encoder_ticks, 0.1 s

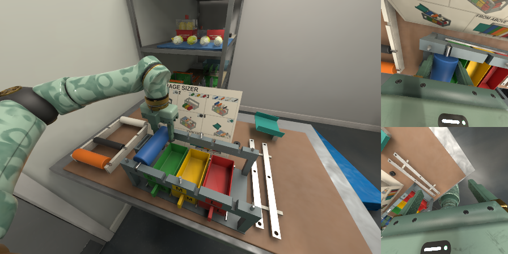R joints 151 58 -111 100 -112 135 -159, 454 -331 313, 0 0 -100, -50 -87 0, 110. L joints 106 49 -83 109 -127 122 15, 492 228 146, 0 0 -100, -5 -100 0, 53. Torso joints 235. Base. Head 18 39. Camera 193 27 460, 74 24 -63, 31 -95 0
3766,2707,784,3181,772,3585,235,110,3253,2608,1104,3283,603,3438,2218,53,235,0,0,2048,2253,2491

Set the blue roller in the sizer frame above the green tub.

3766,2708,784,3182,772,3585,235,110,3239,2610,1103,3287,599,3426,2224,43,235,0,0,2048,2253,2491
